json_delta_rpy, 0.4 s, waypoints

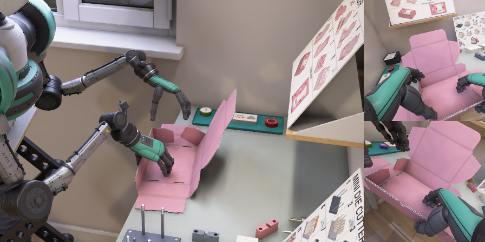R 421 60 820, 1 22 -97, 100 0 1, 55, tips 17 14 124, 21 84 126, 5 84 126, -11 84 121, -28 87 110. L 465 201 918, 6 -48 -88, -99 11 -12, 90, tips 15 6 125, 21 -99 125, 4 -99 125, -13 -99 122, -27 -97 106. Base. Camera 504 -1256 1704, 0 88 -48, 100 1 2

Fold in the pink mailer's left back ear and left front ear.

{"right": {"position": {"x": -2.6, "y": 1.3, "z": -6.5}, "rotation": {"roll": 0.1, "pitch": 1.2, "yaw": 0.2}, "grip": 0.56, "thumb": {"thumb_x": -0.2, "thumb_y": 1.6, "thumb_z": -0.1}, "index": {"index_x": 0.0, "index_y": -0.1, "index_z": 0.0}, "middle": {"middle_x": -0.1, "middle_y": -1.7, "middle_z": 1.3}, "ring": {"ring_x": 0.0, "ring_y": -0.2, "ring_z": 0.0}, "little": {"little_x": 0.0, "little_y": -0.1, "little_z": 0.0}}, "left": {"position": {"x": 29.4, "y": 12.0, "z": -13.0}, "rotation": {"roll": -8.7, "pitch": 10.9, "yaw": 5.7}, "thumb": {"thumb_x": -0.1, "thumb_y": -0.3, "thumb_z": 0.1}, "index": {"index_x": -0.1, "index_y": 0.2, "index_z": -0.1}, "middle": {"middle_x": 0.0, "middle_y": -0.5, "middle_z": 0.0}, "ring": {"ring_x": 0.1, "ring_y": 0.4, "ring_z": -0.2}, "little": {"little_x": -0.6, "little_y": -2.1, "little_z": -1.4}}}
